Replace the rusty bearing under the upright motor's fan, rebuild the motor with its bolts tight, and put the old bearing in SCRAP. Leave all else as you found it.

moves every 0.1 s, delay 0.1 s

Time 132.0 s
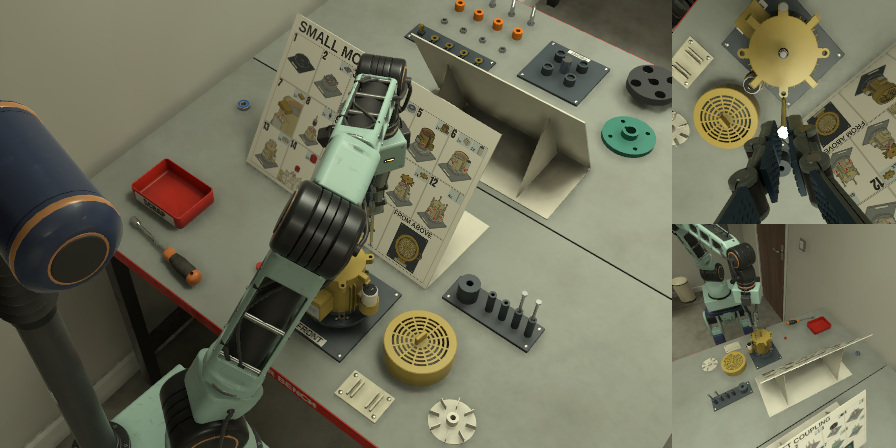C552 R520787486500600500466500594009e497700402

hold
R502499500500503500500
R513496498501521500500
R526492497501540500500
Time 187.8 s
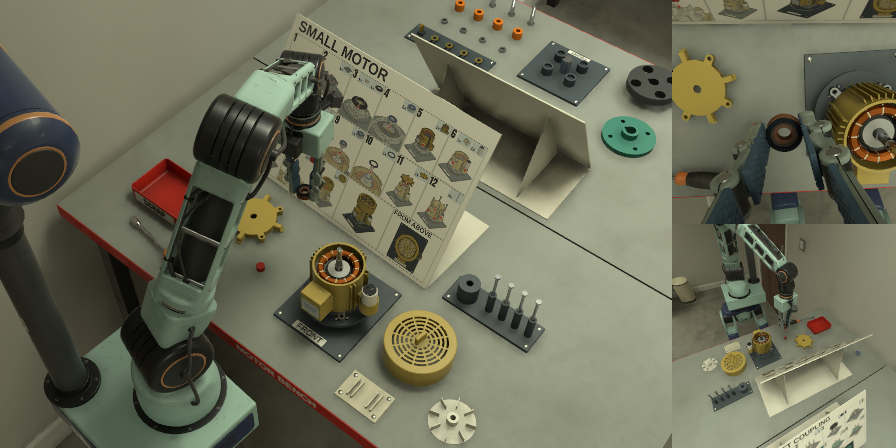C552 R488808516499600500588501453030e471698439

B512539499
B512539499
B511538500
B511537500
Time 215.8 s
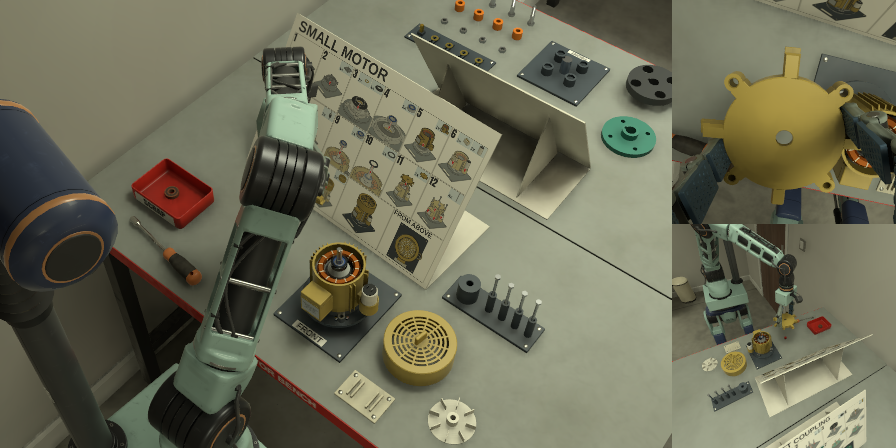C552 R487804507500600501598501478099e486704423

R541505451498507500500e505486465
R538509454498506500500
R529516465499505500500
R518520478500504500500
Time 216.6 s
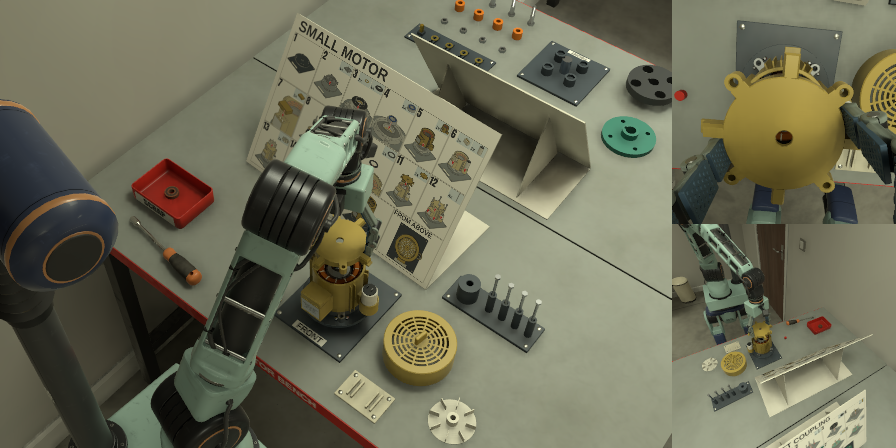C552 R506812485499600500594501467099e488699410

R500501500
R499503500501500499500
R499509500
R499515500500500500500
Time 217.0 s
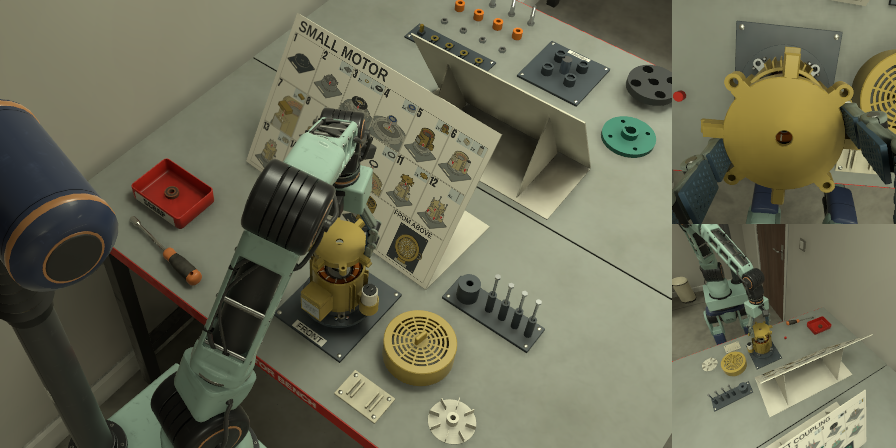C552 R506813485500600500595500467099e488699410

R500519500
R501519500
R500518500
R500517500
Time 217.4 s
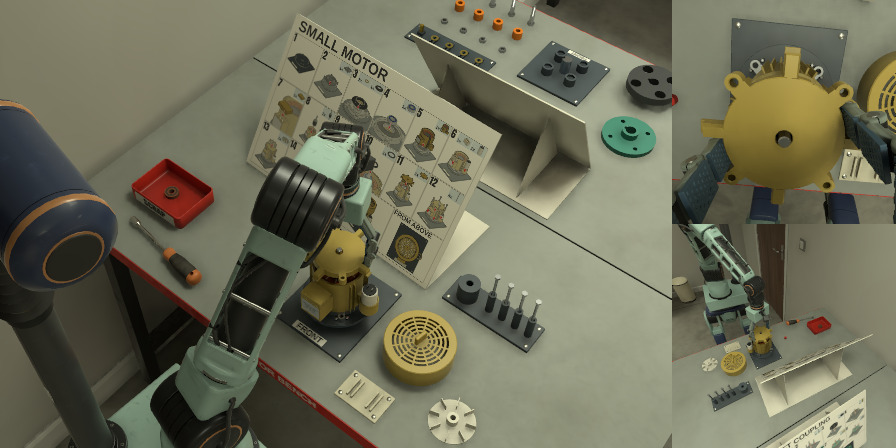C552 R506823485499600500595500467099e492702414

R500513500
R500510500
hold
R500502500
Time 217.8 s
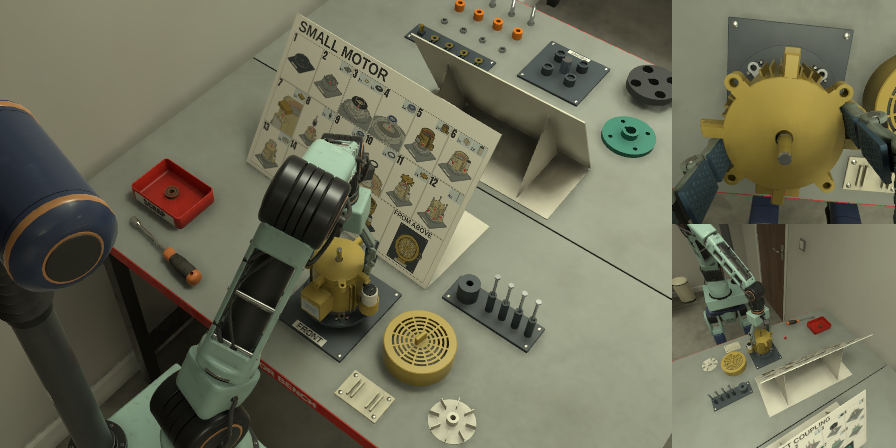C552 R506827485500600500594500467099e493703415

hold
hold
R500501500
R500500500500500500517
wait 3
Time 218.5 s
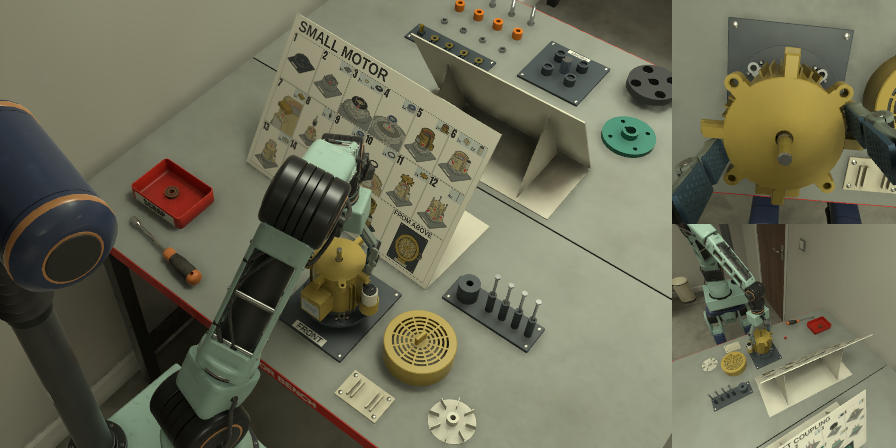C552 R506827485499600500594501467111e493703415

R500498500
R500488500
R500476500
R499467499
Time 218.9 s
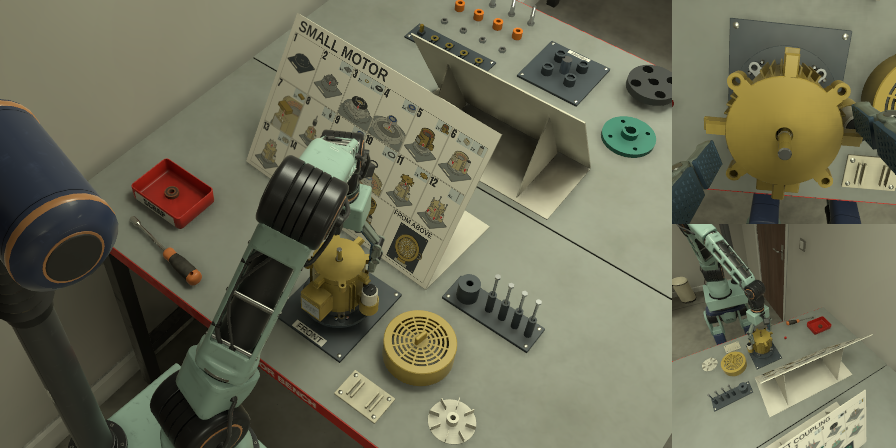C552 R506822485499600500595501467116e491702413

R504465500500503500460
R523473499500516500460
R545485498499530500460
R557495498499536500500
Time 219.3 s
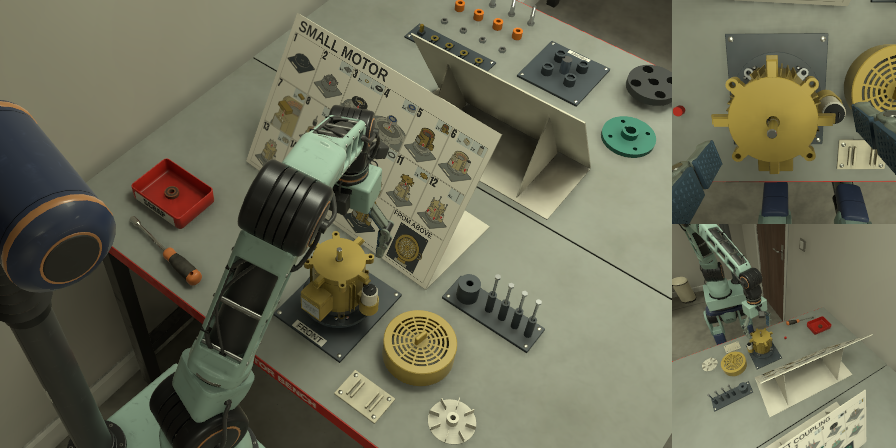C552 R515810485500600500585500447116e489700410

R562498498500537500500
R561500497500535499500e524514506
R561500497500535499460
R562501497500535499460
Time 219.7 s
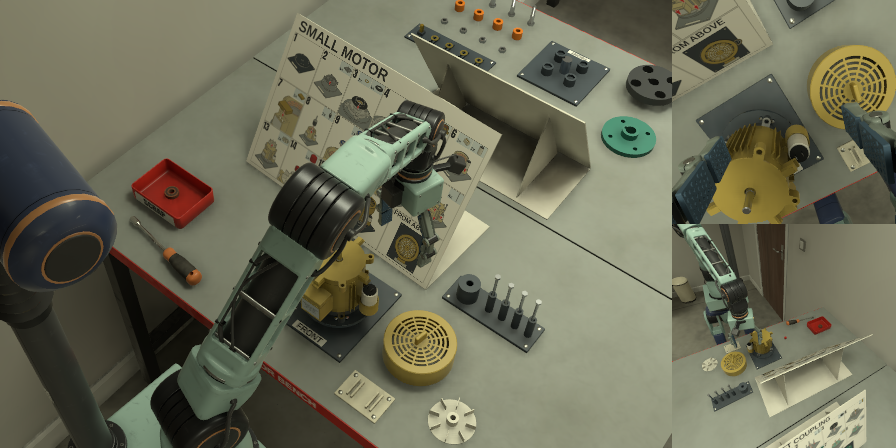C552 R542810483499600499545500411088e500706413

R562502497500536499460
R560505497500537499460
R558511498500539499460
R552524498501544499500
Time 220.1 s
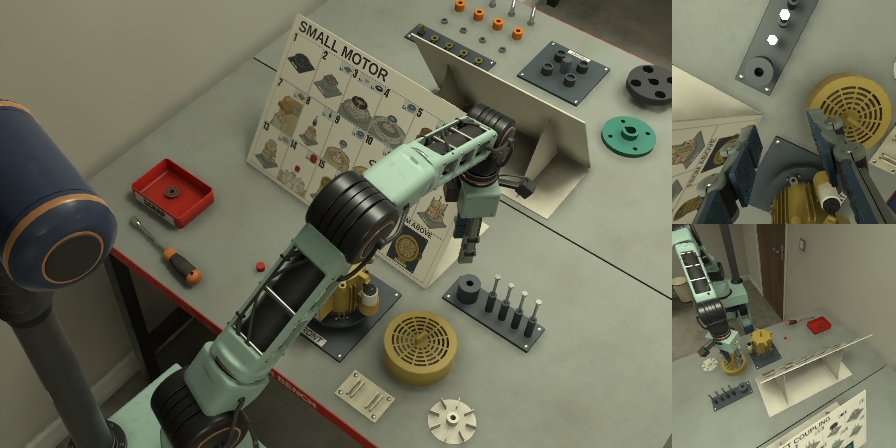C552 R568812482499600499490499400031e511718420

R544536498500545498500
R528539499500537498500
R512533501501526498500
R503519500501514498500
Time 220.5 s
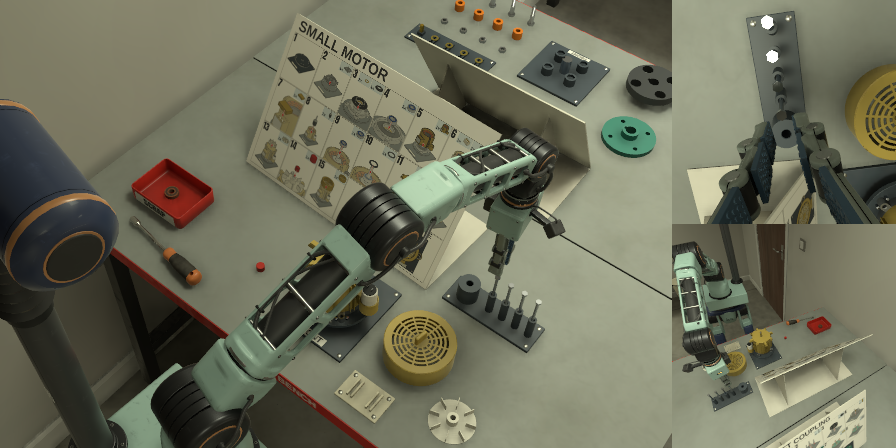C552 R580826482499600499443499418020e517728425

R500507500500505499500
hold
hold
R500504500
